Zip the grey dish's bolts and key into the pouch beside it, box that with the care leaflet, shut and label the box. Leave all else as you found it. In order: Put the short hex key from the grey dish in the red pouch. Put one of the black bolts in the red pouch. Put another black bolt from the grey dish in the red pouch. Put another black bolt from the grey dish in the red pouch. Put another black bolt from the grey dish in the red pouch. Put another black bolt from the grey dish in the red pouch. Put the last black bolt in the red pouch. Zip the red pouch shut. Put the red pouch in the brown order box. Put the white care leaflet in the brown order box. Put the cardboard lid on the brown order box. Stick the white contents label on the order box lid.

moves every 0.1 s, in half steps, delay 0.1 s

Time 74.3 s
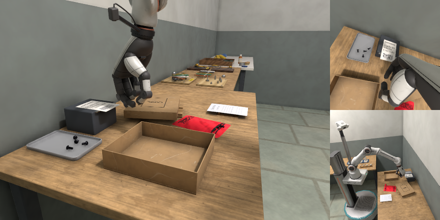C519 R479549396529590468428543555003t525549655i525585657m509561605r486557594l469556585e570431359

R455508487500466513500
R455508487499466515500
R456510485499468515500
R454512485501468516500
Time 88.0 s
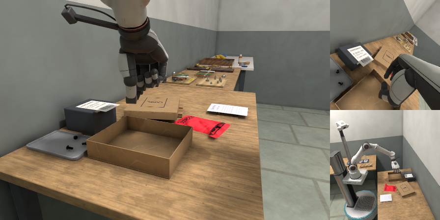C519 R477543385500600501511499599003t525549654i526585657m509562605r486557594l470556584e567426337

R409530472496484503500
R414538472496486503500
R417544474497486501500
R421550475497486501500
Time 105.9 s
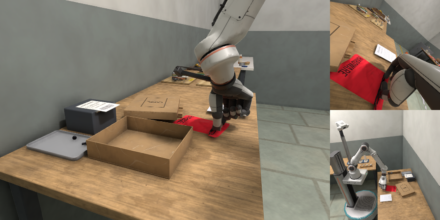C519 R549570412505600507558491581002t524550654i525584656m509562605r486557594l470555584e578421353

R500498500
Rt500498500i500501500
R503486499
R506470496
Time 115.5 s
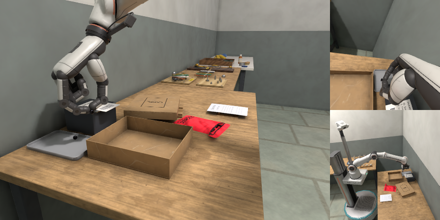C519 R454547381520598497419515444000t524556654i527576656m510564589r486560580l469560573e556452363

R535492510502530481500
R535494510502530481500
R535494510502530481500
R535496510504530482500
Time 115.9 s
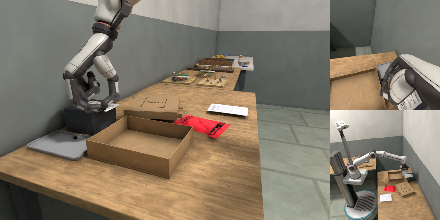C519 R462546383534594492411529465000t524556654i527576656m510564589r486560580l469560573e559447362

R534496512504532482500
R535498510504532482500
R535498510506530483500
R535498510506530483500
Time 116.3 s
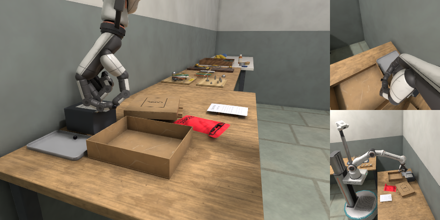C519 R470546385543589484410542488000t524556654i527576656m510564589r486560580l469560573e561442361

R537498511507532486500
R537500511507532486500
R537498511507532486500
R537500511507532486500
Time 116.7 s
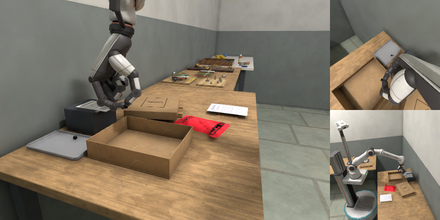C519 R478546387548584477415552512000t524556654i527576656m510564589r486560580l469560573e564438360

R539500512509532486500
R540500510511532487500
R540500510510532489500
R540500510510530489500
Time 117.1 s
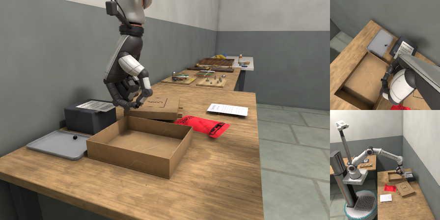C519 R486546389549581469427558536000t524556654i527576656m510564589r486560580l469560573e567433359

R540502510512532488500
R540502510511532490500
R540502510513530491500
R541502511513532491500
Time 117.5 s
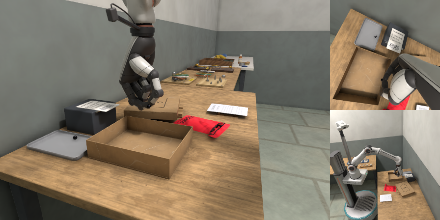C519 R495547391546580463444559558000t524556654i527576656m510564589r486560580l469560573e571429357

R542502509513532491500
R544502510514532494500
R545504508516530494500
R545504508516530494500
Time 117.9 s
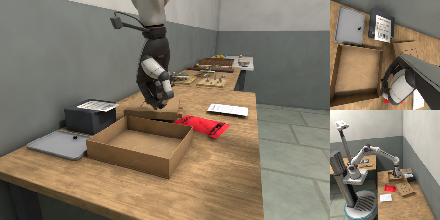C519 R504548393541582460464555576000t524556654i527576656m510564589r486560580l469560573e575424355

R545504508516530494500
R545504508518530495500
R548506507520530496500
R548508507520530496500
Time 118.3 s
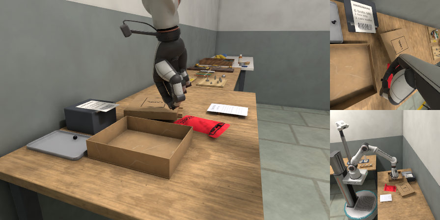C519 R513549396534586462486545588000t524556654i527576656m510564589r486560580l469560573e579420353

R548508507519530498500
R549508508521530499500
R551508509522528500500
R549510508521528501500
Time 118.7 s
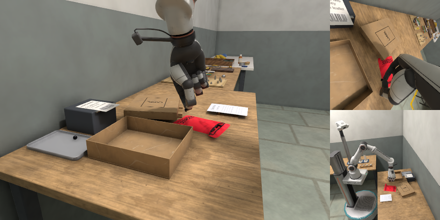C519 R523552398525591468508531595000t524556654i527576656m510564589r486560580l469560573e583417350

R552512507521528501500
R552514507521528501500
R555516506522528504500
R556516507524526505500
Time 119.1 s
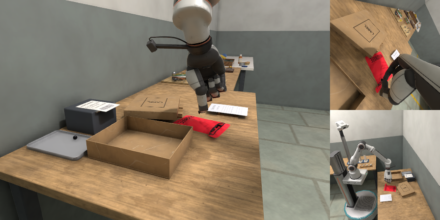C519 R534555400517596479529516595000t524556654i527576656m510564589r486560580l469560573e586414349

R558518508526526506500
R556520507525526508500
R556524507523526507500
R556526507522524506500
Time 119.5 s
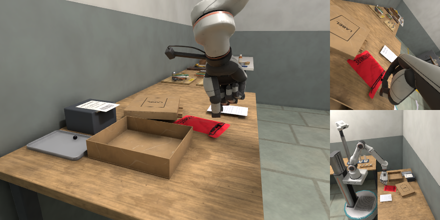C519 R546560403509599495547500588000t524556654i527576656m510564589r486560580l469560573e587413348

R548524505519520507500
R534516503515514505500
R519508502
hold
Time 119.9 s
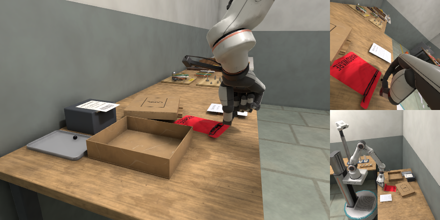C519 R555564404504600507558492581000t524556654i527576656m510564589r486560580l469560573e586414348

hold
R500502500
R497518501501502498500
R493532505
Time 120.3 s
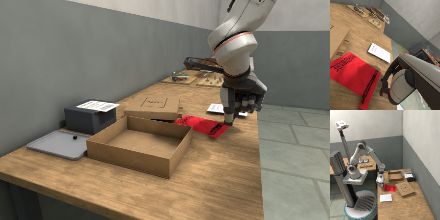C519 R555565405505600507558492581000t524556654i527576656m510564589r486560580l469560573e584416349

R490530506
R493520505
R490508506
R487500509
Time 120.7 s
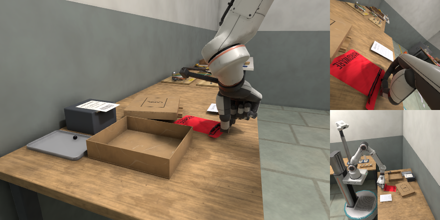C519 R553571406506600507559491580000t524556654i527576656m510564589r486560580l469560573e579420351

R486498511
R485498513
R485498513
R489500510
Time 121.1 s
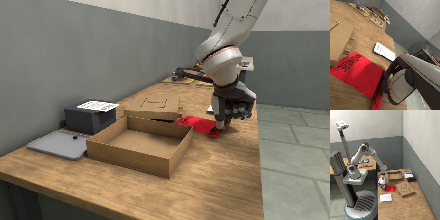C519 R549571409506600507559491580000t524556654i527576656m510564589r486560580l469560573e578421352

R493500505
R499498502
hold
hold
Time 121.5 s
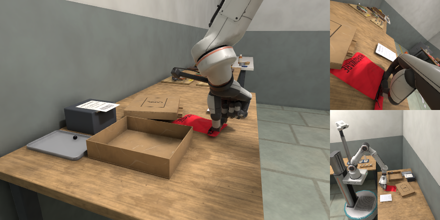C519 R548571410506600507559491580000t524556654i527576656m510564589r486560580l469560573e577421352

Rr500501499
Rt500502499i500498499m500499502r500500502l501499501
Rt500498500i499503500m499498507r500499505l501497504
Rt500494500i499508500m499499510r500497511l502495508
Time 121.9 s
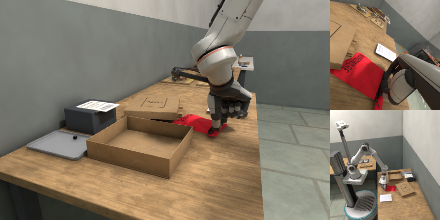C519 R548571410506600507559491580000t524556654i526576656m509563591r486560582l469558574e577421352

Rt500493501i499508501m499499513r500498507l501497509
hold
Rt500498500m500499505r500500503l500501504
Rm500500503l500500502
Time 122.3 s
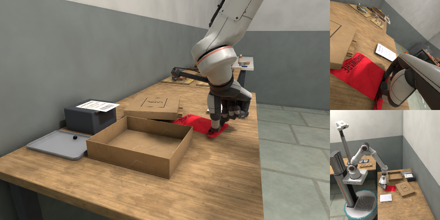C519 R548571410506600507559491580003t524549655i525585657m509561604r486558590l470555583e577421352

Rr500500503l500500502
Rr500500503
hold
R500496500
R500494500
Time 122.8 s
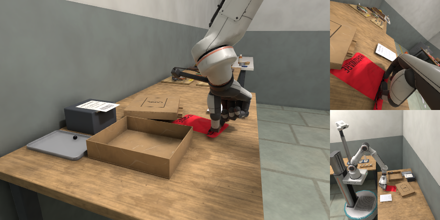C519 R548571410506600507559491580003t524549654i525585657m509561605r486557594l469555585e577421352

hold
R503498499
R503498499
hold
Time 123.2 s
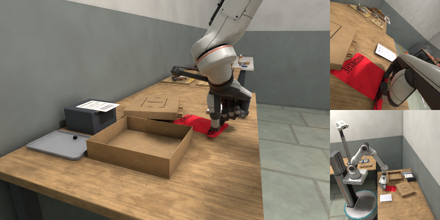C519 R548570410506600507559491580003t524549654i525585657m509561605r486557594l469555585e578421352

hold
R505482498
R506464496
R497442496499496502500
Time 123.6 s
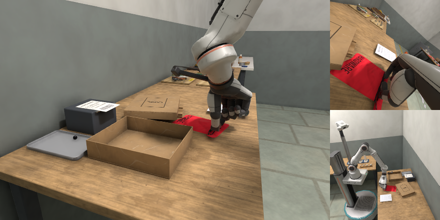C519 R548568410506600507559491580003t524549654i525585657m509561605r486557594l469555585e580419351

R487424496499492502500
R469414494501482503500
R452412490503474504500
R442416488501468503500
